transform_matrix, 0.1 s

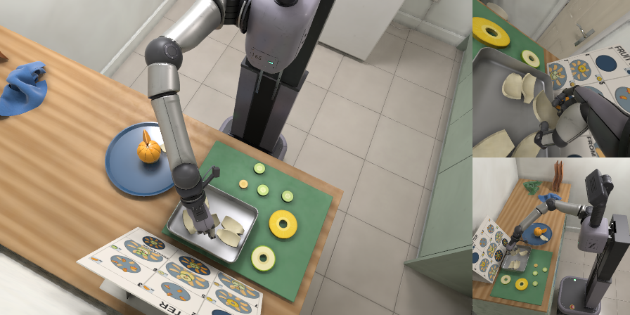R 602 64 79, 0 0 -100, 62 78 -1, 20, tips 13 16 91, 14 62 91, 5 37 57, -8 35 50. Base. Camera 800 160 1016, -42 -11 -90, -44 89 10
matrix: -0.783 0.622 -0.004 0.602 0.622 0.783 -0.004 0.064 0.001 -0.006 -1.000 0.079; gripper: 0.020; thumb: 0.013 0.016 0.091; index: 0.014 0.062 0.091; middle: 0.005 0.037 0.057; ring: -0.008 0.035 0.050
base: 0.000 0.000 0.000

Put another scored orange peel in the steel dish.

matrix: -0.782 0.623 0.002 0.604 0.623 0.782 0.000 0.073 -0.001 0.001 -1.000 0.061; gripper: 0.006; thumb: 0.014 0.021 0.090; index: 0.015 0.057 0.090
